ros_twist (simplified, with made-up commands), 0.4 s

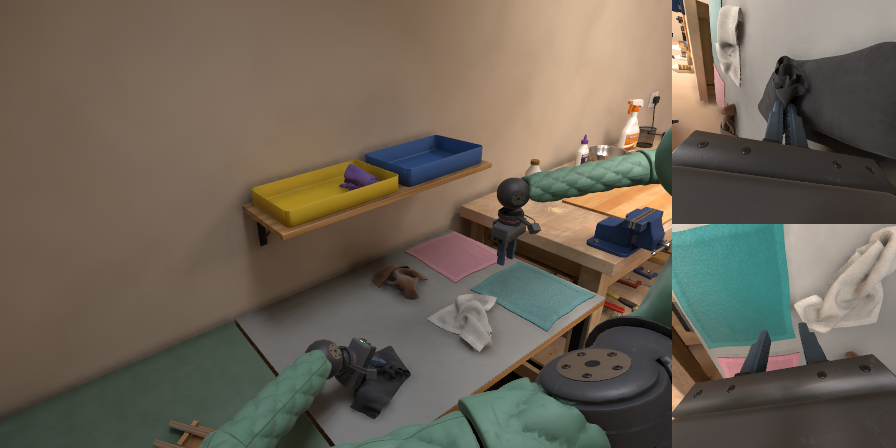R 620 -361 163, 0 0 -100, -9 100 0, 40. L 623 133 32, 3 -81 -59, -2 59 -81, 5. Camera -49 678 856, 75 -50 -43, -57 -82 -6

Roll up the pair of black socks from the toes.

right_twist: {linear: {x: 0.000, y: 0.000, z: 0.000}, angular: {x: 0.00, y: 0.00, z: 0.00}}
right_gripper: {position: 0.041}
left_twist: {linear: {x: 0.000, y: -0.002, z: 0.001}, angular: {x: 0.00, y: 0.00, z: 0.00}}
left_gripper: {position: 0.020}
